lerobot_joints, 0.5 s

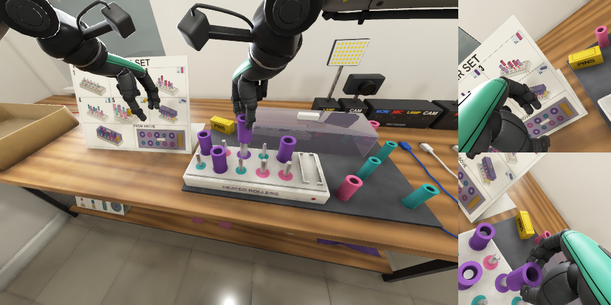R joints 134 26 -93 104 -96 71 -123, 534 49 176, 0 -1 -100, 90 43 0, 29, tips 15 24 124, 24 67 125, 6 68 125, -10 43 56, -22 42 51. L joints 121 76 -76 118 78 -86 46, 536 293 187, 1 0 -100, -100 -7 -1, 40, tips 15 -19 125, 23 -74 125, 6 -74 125, -10 -40 66, -21 -40 59. Torso joints 109. Base. Camera 230 18 358, 71 17 -69, 18 -98 -6
{"right_j1.pos": 134.3, "right_j2.pos": 25.9, "right_j3.pos": -93.1, "right_j4.pos": 103.5, "right_j5.pos": -95.9, "right_j6.pos": 70.9, "right_j7.pos": -123.3, "right_grip.pos": 30, "right_thumb_x.pos": 15.2, "right_thumb_y.pos": 23.5, "right_thumb_z.pos": 124.5, "right_index_x.pos": 24.3, "right_index_y.pos": 67.5, "right_index_z.pos": 125.4, "right_middle_x.pos": 6.2, "right_middle_y.pos": 67.8, "right_middle_z.pos": 124.9, "right_ring_x.pos": -10.4, "right_ring_y.pos": 42.7, "right_ring_z.pos": 55.5, "right_little_x.pos": -22.1, "right_little_y.pos": 42.1, "right_little_z.pos": 50.7, "left_j1.pos": 121.2, "left_j2.pos": 75.5, "left_j3.pos": -76.1, "left_j4.pos": 117.9, "left_j5.pos": 78.0, "left_j6.pos": -85.5, "left_j7.pos": 45.8, "left_grip.pos": 42, "left_thumb_x.pos": 14.6, "left_thumb_y.pos": -19.0, "left_thumb_z.pos": 124.6, "left_index_x.pos": 23.3, "left_index_y.pos": -74.0, "left_index_z.pos": 125.5, "left_middle_x.pos": 6.2, "left_middle_y.pos": -74.1, "left_middle_z.pos": 125.1, "left_ring_x.pos": -9.8, "left_ring_y.pos": -40.1, "left_ring_z.pos": 65.9, "left_little_x.pos": -21.3, "left_little_y.pos": -39.6, "left_little_z.pos": 59.1, "t1.pos": 108.6, "forward.pos": 0.0, "left.pos": 0.0, "turn_left.pos": 0.0}

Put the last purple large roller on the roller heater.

{"right_j1.pos": 134.1, "right_j2.pos": 25.5, "right_j3.pos": -93.3, "right_j4.pos": 103.5, "right_j5.pos": -96.8, "right_j6.pos": 70.5, "right_j7.pos": -122.6, "right_grip.pos": 15, "right_thumb_x.pos": 16.8, "right_thumb_y.pos": 35.6, "right_thumb_z.pos": 122.2, "right_index_x.pos": 23.3, "right_index_y.pos": 60.8, "right_index_z.pos": 123.7, "right_middle_x.pos": 6.1, "right_middle_y.pos": 63.3, "right_middle_z.pos": 123.3, "right_ring_x.pos": -10.6, "right_ring_y.pos": 42.5, "right_ring_z.pos": 55.8, "right_little_x.pos": -21.6, "right_little_y.pos": 42.1, "right_little_z.pos": 50.6, "left_j1.pos": 121.2, "left_j2.pos": 75.5, "left_j3.pos": -76.1, "left_j4.pos": 117.9, "left_j5.pos": 78.1, "left_j6.pos": -85.5, "left_j7.pos": 45.8, "left_grip.pos": 42, "left_thumb_x.pos": 14.8, "left_thumb_y.pos": -19.1, "left_thumb_z.pos": 124.6, "left_index_x.pos": 23.3, "left_index_y.pos": -74.0, "left_index_z.pos": 125.5, "left_middle_x.pos": 6.2, "left_middle_y.pos": -74.2, "left_middle_z.pos": 125.0, "left_ring_x.pos": -9.9, "left_ring_y.pos": -40.2, "left_ring_z.pos": 65.3, "left_little_x.pos": -21.8, "left_little_y.pos": -39.7, "left_little_z.pos": 59.0, "t1.pos": 108.6, "forward.pos": 0.2, "left.pos": -0.1, "turn_left.pos": 0.0}
